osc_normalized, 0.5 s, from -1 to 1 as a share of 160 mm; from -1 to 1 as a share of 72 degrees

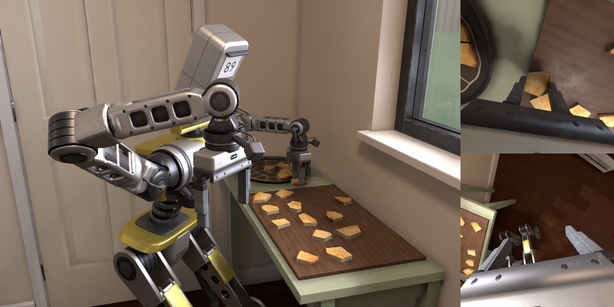R 358 -345 318, 0 0 -100, -13 -99 0, 110. L 186 475 61, 1 0 -100, 75 -66 1, 44. Base. Camera 729 -940 650, -49 82 -31, 86 51 -2

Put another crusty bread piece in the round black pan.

[0.000, 0.000, 0.000, 0.000, 0.000, 0.000, -1.00, -0.649, 0.395, -0.076, -0.004, -0.004, -0.209, 0.23, 0.000, 0.000, 0.000]
